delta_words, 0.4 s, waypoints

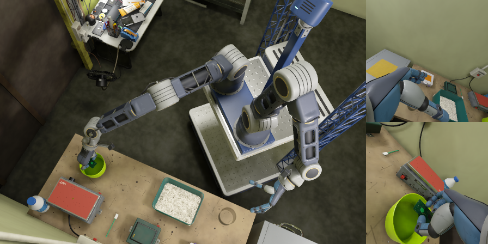R -380 1457 396, 0 100 0, -59 0 -80, 15, tips 14 20 91, 14 58 92, 5 37 55, -8 35 49. L 276 1195 205, -92 38 10, -5 -37 93, 81, tips 13 10 103, 18 -89 104, 3 -89 105, -11 -90 102. Camera 1545, 2 93 38, 100 -2 0

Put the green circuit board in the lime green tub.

R right 1 down 24 tipaway 0 close 15t500504499i500495498m500500501r500500500 L right 0 tipaway 0
